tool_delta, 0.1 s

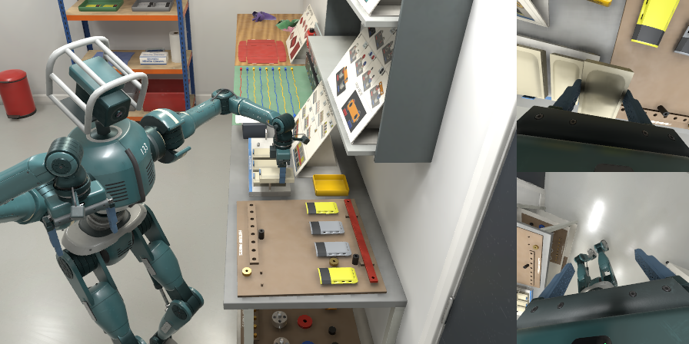R -366 692 760, 1 100 0, -80 1 -60, 110. L 94 973 1424, 0 100 -1, 3 -1 -100, 72. Base. Camera 1094, 1 56 83, 100 -1 0

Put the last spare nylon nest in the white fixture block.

R500500500 L498443495500500500490 B500500500
